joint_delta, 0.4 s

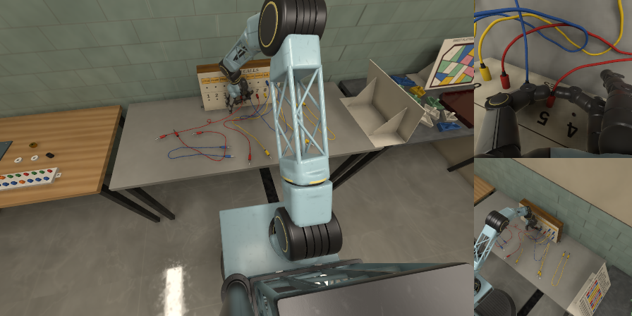R joints 0 44 12 89 -38 45 -65, 848 37 74, 19 -27 -94, -16 94 -30, 4, tips 0 -17 157, 30 96 176, 0 11 159, -30 96 176. Torso joints 494. Base. Camera 6 193 781, 52 -8 -85, -14 -99 0

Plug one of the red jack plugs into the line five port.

R500500499500500499500496t500513493i500498501m500480487r500498501 B500500500
